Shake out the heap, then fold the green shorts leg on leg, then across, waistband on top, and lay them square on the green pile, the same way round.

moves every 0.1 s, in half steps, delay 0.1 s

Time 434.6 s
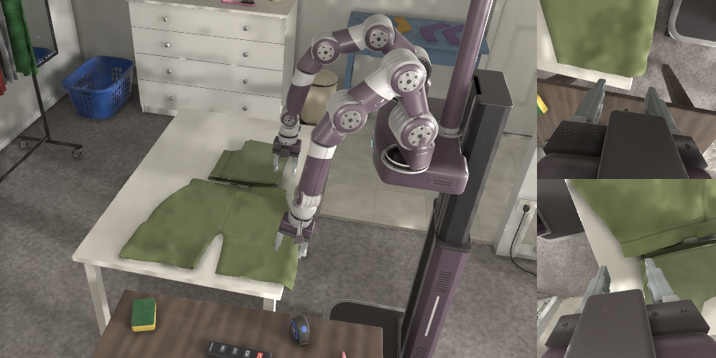C536 R525784655499600500402499522056e550661653 L526783552483598510595519475067e553659548

Re502502501 L503516468501506539500e481530453
R498496499501500503497 L507504479504506532504e498526458
R500496500 L511502494508506527500e506528461
R502496501501500503500 L513502495509506525500e505532457
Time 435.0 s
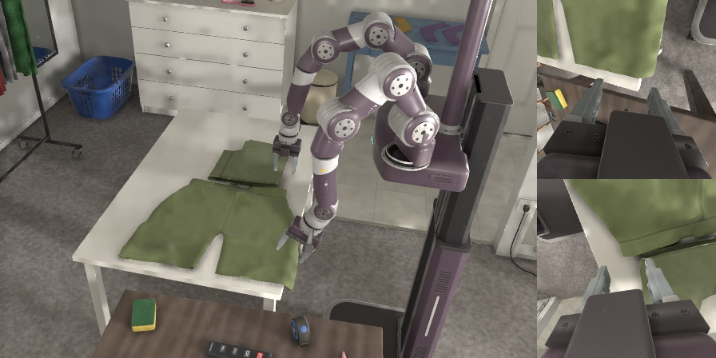C536 R524783656497600501402497522053e550660653 L526784549462591515587541473070e548662540

L511500494509506525500
R501496503501500503500 L511500496509506525503
L511500496509506525500e520540452
R500498500499498502497 L513500495509506525500
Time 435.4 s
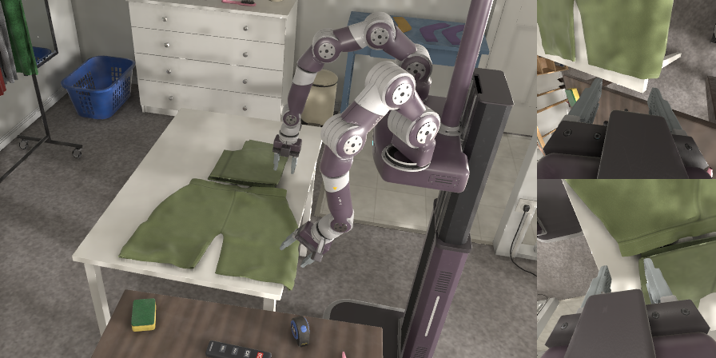C536 R524783656495600501403495522053e551660653 L528785548447582523577558472073e551669530

R500498500499498502500 L513500495509506525500
R499496502501500503500 L511498494507506525503
L511498496505504519500
R502498501 L507498499505502513500
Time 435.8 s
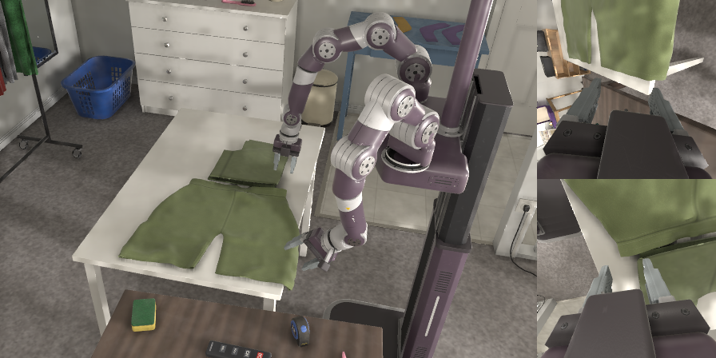C536 R523783656494600501402494521050e551659653 L530785546434569530563572473076e558677520

R502498501499500502500 L504500500
hold
hold
hold
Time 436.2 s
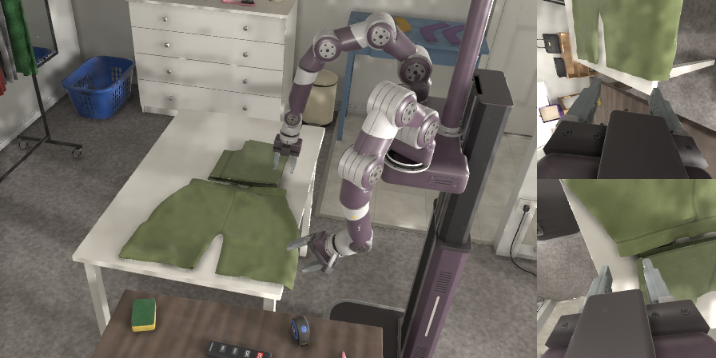C536 R523783656493600501403493521050e551659653 L530785546430564532559577474076e561680517

R502504501 L504504502
R502516501e498518499 L502516501e495520496
R502534501e498534499 L502532501e495536496
R502548501e498548499 L502546501e498548499
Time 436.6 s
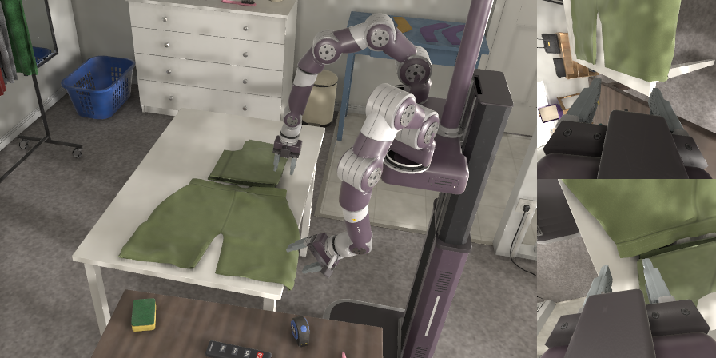C536 R523785656493600501403493521050e551661653 L530788546430564532559577474076e561682517

R502556501e498556499 L502556501e501558503
R504550502e500552500 L502552501e500554500
R504544502e500546500 L502544501e500546500
R502540501e500542500 L504538502e500540500
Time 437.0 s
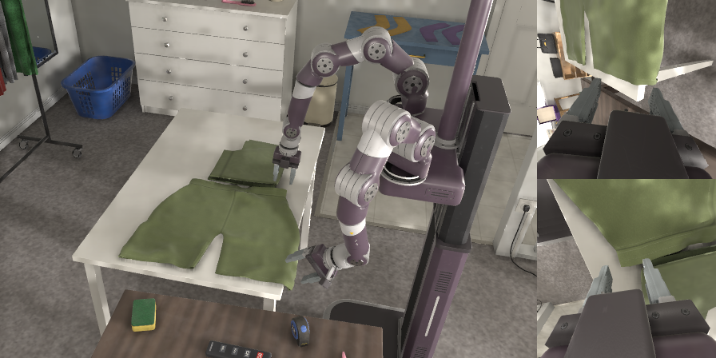C536 R523796656493600501403493521050e550672653 L530799546430564532559577474076e560693517

R502540501e500542500 L504538502e500540500
R502538501e500540500 L502538501e500540500
R502530501e503534499 L502530501e498534499
R502516501e503520499 L502516501e498520499
